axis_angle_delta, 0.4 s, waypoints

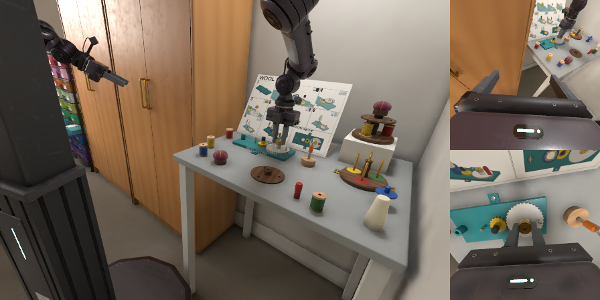R 460 -431 55, 1 0 -100, -40 -92 0, 25. L 373 194 226, 49 -72 -49, -80 -59 8, 110. Base. Camera -342 -480 347, 87 29 -40, 33 -94 5

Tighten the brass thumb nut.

right position: 0.0 -0.1 0.0; rotation: 0.01 0.01 -1.00 47.7; gripper: 1.9
left position: 0.0 0.0 0.0; rotation: -0.09 -0.99 0.12 0.1
base: 0.0 0.0 0.0
